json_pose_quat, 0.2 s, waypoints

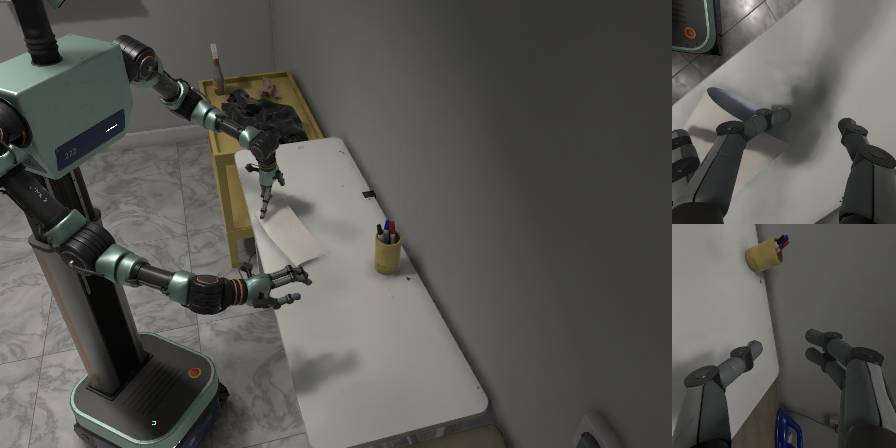R 709 -12 1071, 57 75 -34, 33 17 93, 47, tips 0 -33 145, 12 31 146, -12 32 146. L 327 483 899, -6 20 -98, -5 98 20, 106, tips 0 71 146, 12 -1 142, -12 -104 128. Camera 1213 -850 2046, -34 70 -62, 90 44 0
{"right": {"position": [0.709, -0.012, 1.071], "rotation": [0.140, 0.323, 0.752, 0.557], "gripper": 0.047, "thumb": [0.000, -0.033, 0.145], "index": [0.012, 0.031, 0.146], "middle": [-0.012, 0.032, 0.146]}, "left": {"position": [0.327, 0.483, 0.899], "rotation": [0.027, 0.029, -0.994, -0.102], "gripper": 0.106, "thumb": [0.000, 0.071, 0.146], "index": [0.012, -0.001, 0.142], "middle": [-0.012, -0.104, 0.128]}}

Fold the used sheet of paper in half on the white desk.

{"right": {"rotation": [0.140, 0.323, 0.753, 0.557], "index": [0.012, 0.031, 0.147]}, "left": {"position": [0.305, 0.490, 0.880], "rotation": [0.035, 0.037, -0.992, -0.113], "gripper": 0.107, "middle": [-0.012, -0.103, 0.128]}}
